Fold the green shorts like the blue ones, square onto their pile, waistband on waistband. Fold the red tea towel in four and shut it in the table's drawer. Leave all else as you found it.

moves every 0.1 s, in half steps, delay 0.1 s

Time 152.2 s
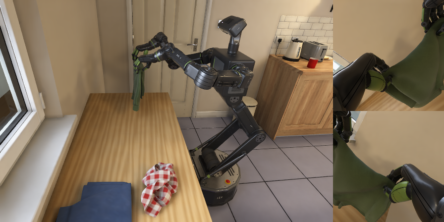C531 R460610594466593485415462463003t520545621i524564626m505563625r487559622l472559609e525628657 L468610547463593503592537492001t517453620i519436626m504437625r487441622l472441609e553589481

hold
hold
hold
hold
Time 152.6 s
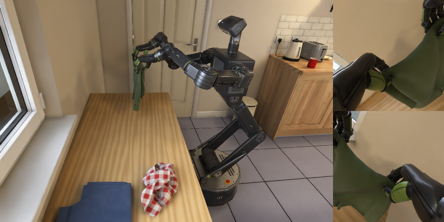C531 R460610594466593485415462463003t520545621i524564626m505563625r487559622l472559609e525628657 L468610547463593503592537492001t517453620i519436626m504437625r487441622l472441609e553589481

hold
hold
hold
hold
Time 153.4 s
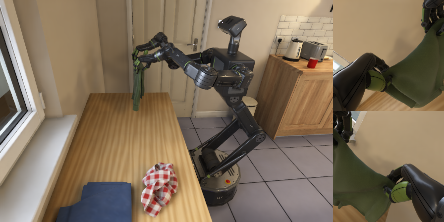C531 R460610594466593485415462463003t520545621i524564626m505563625r487559622l472559609e525628657 L468610547463593503592537492001t517453620i519436626m504437625r487441622l472441609e553589481

hold
hold
hold
hold
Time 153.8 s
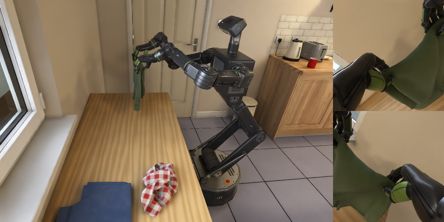C531 R460610594466593485415462463003t520545621i524564626m505563625r487559622l472559609e525628657 L468610547463593503592537492001t517453620i519436626m504437625r487441622l472441609e553589481

hold
hold
hold
hold
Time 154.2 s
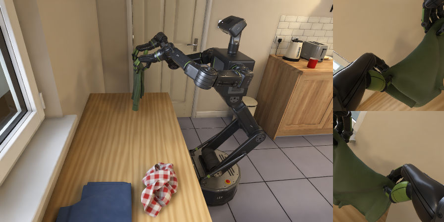C531 R460610594466593485415462463003t520545621i524564626m505563625r487559622l472559609e525628657 L468610547463593503592537492001t517453620i519436626m504437625r487441622l472441609e553589481

hold
hold
hold
hold
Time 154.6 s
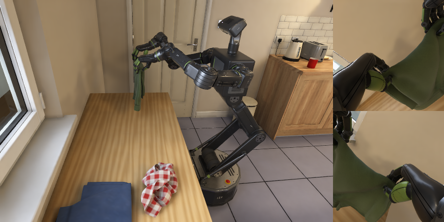C531 R460610594466593485415462463003t520545621i524564626m505563625r487559622l472559609e525628657 L468610547463593503592537492001t517453620i519436626m504437625r487441622l472441609e553589481

hold
hold
hold
hold
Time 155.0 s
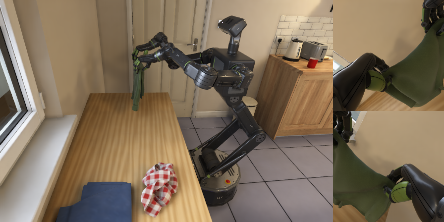C531 R460610594466593485415462463003t520545621i524564626m505563625r487559622l472559609e525628657 L468610547463593503592537492001t517453620i519436626m504437625r487441622l472441609e553589481

hold
hold
hold
hold
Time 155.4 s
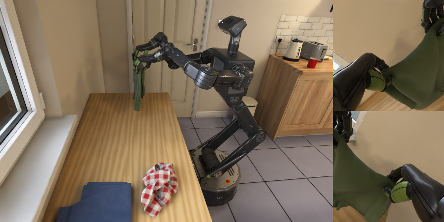C531 R460610594466593485415462463003t520545621i524564626m505563625r487559622l472559609e525628657 L468610547463593503592537492001t517453620i519436626m504437625r487441622l472441609e553589481

B501503500
B504509501
B508516503
B512523504
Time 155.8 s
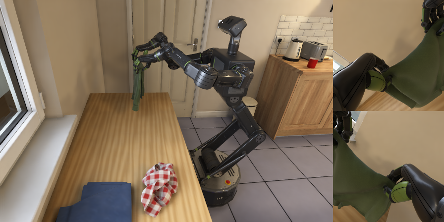C531 R460609591465593485415462463003t520545621i524564626m505563625r487559622l472559609e523628653 L468609544463593503592537492001t517453620i519436626m504437625r487441622l472441609e552589477

B515530505
B517537506
B520542507
B523547507
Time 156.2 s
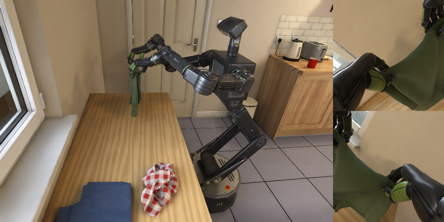C531 R454610570466593484416462461003t521545621i524564626m505563625r487559622l472559609e517627634 L463610523463593502593537494001t517453620i519436626m504437625r487441622l472441609e549589459

B524552508
B526556509
B528559510
B529561510
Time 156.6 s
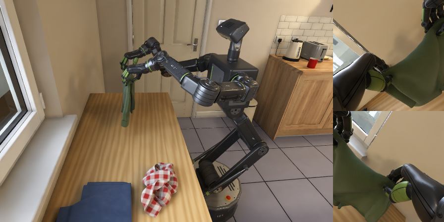C531 R448610540466593483417462459003t521546621i524564626m505563625r487559622l472559609e509628606 L458610493463593501593537496001t517453620i519436626m504437625r487441622l472441609e545589431

B529562510
B530563510
B530563510
B529561510
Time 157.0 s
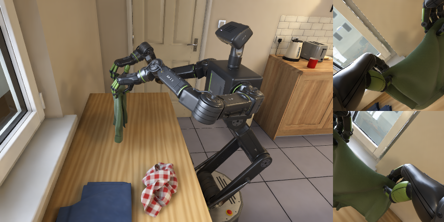C531 R441610505467593482418462456003t521546621i524564626m505563625r487559622l472559609e500628573 L452610458463593500593537499001t517453620i519436626m504437625r487441622l472441609e542589400

B528560509
R503496503 B527557509
B526554509
B523549508
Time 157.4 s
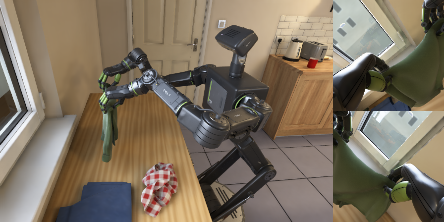C531 R435610472467593482420463454003t521546621i524564626m505563625r487559622l472559609e493628543 L448610426463593499593537502001t517453620i519436626m504437625r487441622l472441609e539589371

B521544507
B518538506
B516532505
B512526504
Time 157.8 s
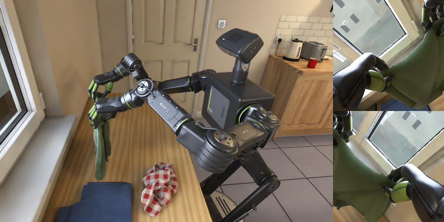C531 R432610450468593481421463452003t521546621i524564626m505563625r487558622l472559609e488628522 L446610405463593499593537504001t517453620i519436626m504437625r487441622l472441609e538589351

B509519503
B506512502
hold
hold
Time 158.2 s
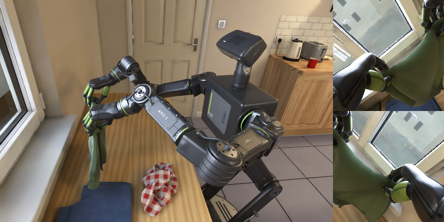C531 R431610443468593481421463452003t521546621i524564626m505563625r487558622l472559609e487628515 L445610397463593499593537504001t517453620i519436626m504437625r487441622l472441609e538588344

hold
B500500500
hold
hold
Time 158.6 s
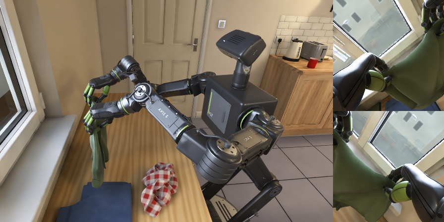C531 R431610444468593481421462452003t521546621i524564626m505563625r487558622l472559609e487628515 L446609398463593498593537504001t517453620i519436626m504437625r487441622l472441609e538589344

hold
E509496
E530488
E551480
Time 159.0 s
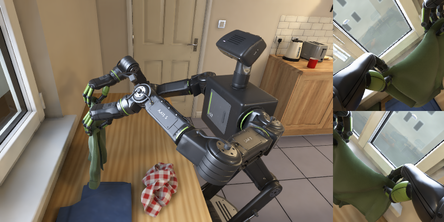C531 R431610443468593481421462452003t521546621i524564626m505563625r487558622l472559609e487628515 L445610398463593498593537504001t517453620i519436626m504437625r487441622l472441609e538589344

E557478
E543483
hold
hold
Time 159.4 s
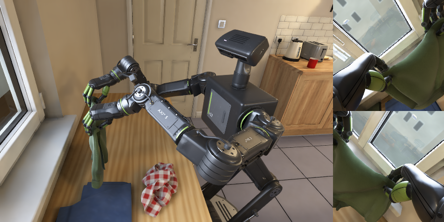C531 R431610443468593481421462452003t521546621i524564626m505563625r487558622l472559609e487628515 L445610398463593498593537504001t517453620i519436626m504437625r487441622l472441609e538589344

hold
hold
hold
hold
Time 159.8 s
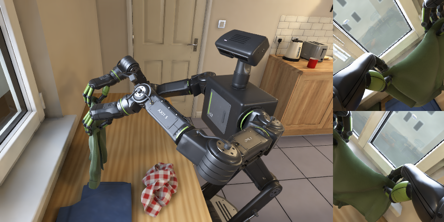C531 R431610443468593481421462452003t521546621i524564626m505563625r487558622l472559609e487628515 L445610398463593498593537504001t517453620i519436626m504437625r487441622l472441609e538589344

hold
hold
hold
hold
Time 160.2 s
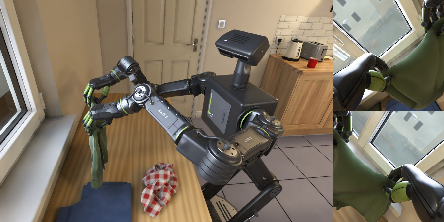C531 R431610443468593481421462452003t521546621i524564626m505563625r487558622l472559609e487628515 L445610398463593498593537504001t517453620i519436626m504437625r487441622l472441609e538589344

hold
hold
hold
hold
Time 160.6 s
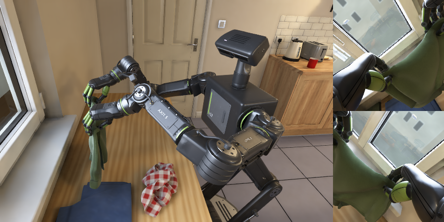C531 R431610443468593481421462452003t521546621i524564626m505563625r487558622l472559609e487628515 L445610398463593498593537504001t517453620i519436626m504437625r487441622l472441609e538589344

hold
hold
hold
hold
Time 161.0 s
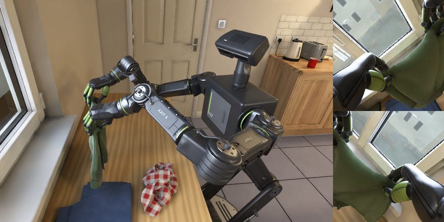C531 R431610443468593481421462452003t521546621i524564626m505563625r487558622l472559609e487628515 L445610398463593498593537504001t517453620i519436626m504437625r487441622l472441609e538589344

hold
hold
hold
hold
hold
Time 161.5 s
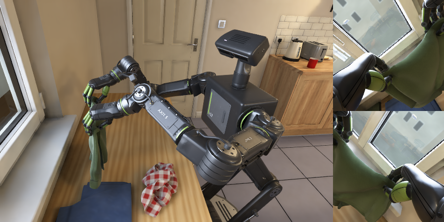C531 R431610443468593481421462452003t521546621i524564626m505563625r487558622l472559609e487628515 L445610398463593498593537504001t517453620i519436626m504437625r487441622l472441609e538589344

R500498488 L498498487
R500498474499502502500 L495500474499502502500
R496500460 L493500458501502503500
R496500453498502503500 L489500449501504503500
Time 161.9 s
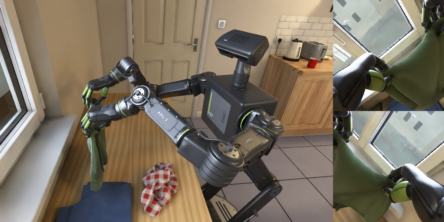C531 R430610438467592480421462453003t521546621i524564626m505563625r487558622l472559609e486627511 L444610393462592499592538503001t517453620i519436626m504437625r487441622l472441609e540590342

R495500450498504503500 L489500446500504504500
R495500450500504504500 L487500448
R495500450498504503500 L487500448500502504500
R494500452 L489500449500504504500
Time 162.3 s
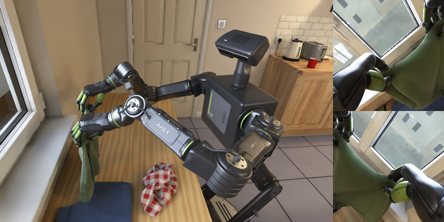C531 R429611427465591480420460455003t521546621i524564626m505563625r487558622l472559609e486626502 L440611381459591499591541501001t517453620i519436626m504437625r487441622l472441609e544593338

R495500450498502503500 L487500448
R494500449498504503500 L486500447500504504500e513502489
R494502452498504503500 L487500448e513506489
R493500454498504503500 L489498449500502504500e510508492
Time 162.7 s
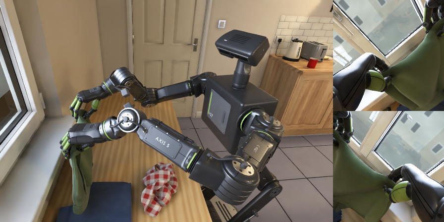C531 R427612415463591480420458458003t521546621i524564626m505563625r487558622l472559609e486625493 L437611368457590501590543498001t517453620i519436626m504437625r487441622l472441609e547595335

R492502455500502504500 L484502453500504504500
R488504458498502503500 L482504454
R482506461497504505500 L478506456500502504500
R476508462497504505500t500528484 L473508460500504504500
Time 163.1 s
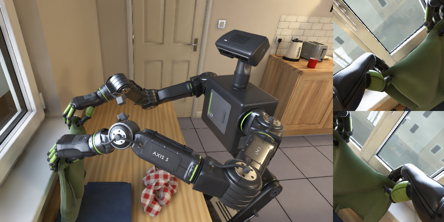C531 R423613405460590480420456460003t521546621i524564626m505563625r487558622l472559609e487623484 L433613357455589502589545496001t517453620i519436626m504437625r487441622l472441609e548597334

R476510462497504505500 L470510461500504504500
R476510462499504506500 L470508461500504507500i501526490
R475510464499502506500r500499500 L471508459
R477508465497502505500i496474490l500499500e506478471 L472508462500502504500
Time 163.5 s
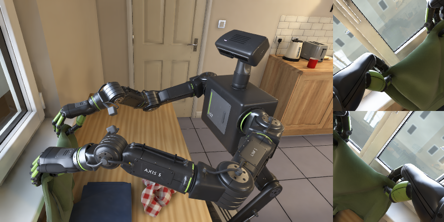C531 R417616396457588480420452463003t521546621i524565626m505563625r487558622l472559609e489620476 L425616348452588504588548494001t517453620i517436626m504438625r487442622l472441609e544600337

R482506472497502505500e503474480 L477506472500502504500m500511496r500502499
R487504483498502503500e503480483 L484504481500502504500
Rr500499499e501488487 L494498491l501501500
R502496501t501528483
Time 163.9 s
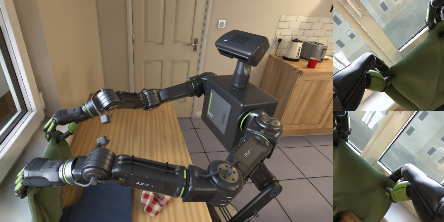C531 R414618391455587480421451464002t520546621i520565626m504562625r487557622l472559609e489616473 L421618342450587505586550492001t516453620i517436626m503438625r487442622l472441609e540602340

R502494504i500473489 L505496503t504472484
hold
Lr501502500
Ri505474490 Lt504472483i503527489
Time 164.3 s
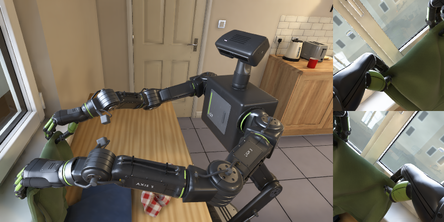C531 R414618391455587480421450464001t520547620i515565626m504561624r487557621l472559609e489616473 L421617342450586504586550492001t517453621i517436626m503438625r487443622l473442609e540602340

R502496504499502502500 L503496507
R501494506m500490496 Ll500501500
Ri500473489m500490496r500499500 Lm501511495
hold
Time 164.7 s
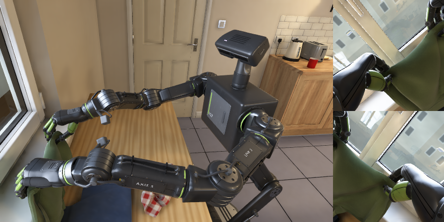C531 R413617391454586480421450465001t522547621i519565626m504561624r487557621l472559609e489616473 L421618343450587504586550492001t518453621i519436626m503438625r488443622l473443609e540602340

Rl500499500
hold
hold
hold
